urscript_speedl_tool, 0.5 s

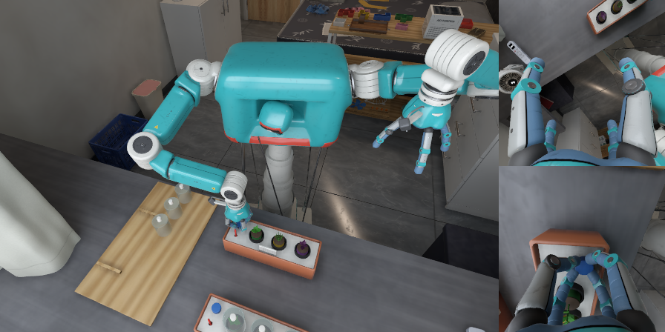R -73 883 545, 0 100 1, 88 0 47, 19, tips 0 -12 122, 16 0 122, 0 21 123, -15 0 122. L 346 465 483, 0 100 0, -99 0 12, 126, tips 0 73 123, 73 0 123, 0 -73 123, -73 0 123. Base. Camera 967, -3 73 68, 100 4 0

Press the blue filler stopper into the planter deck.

speedl(in_tool([0.002, 0.001, 0.016, 0.00, 0.00, 0.00]), a=5) # right
rq_move(246) # right
set_thumb([0.000, 0.000, 0.000]) # right
set_index([0.000, 0.002, 0.000]) # right
set_middle([0.000, 0.000, -0.002]) # right
set_ring([0.000, 0.002, 0.000]) # right
speedl(in_tool([-0.001, 0.000, 0.000, 0.00, 0.00, 0.00]), a=5) # left
rq_move(0) # left
set_thumb([0.000, 0.000, 0.000]) # left
set_index([0.000, 0.000, 0.000]) # left
set_middle([0.000, 0.000, 0.000]) # left
set_ring([0.000, 0.000, 0.000]) # left
set_base([0.000, 0.000, 0.000])
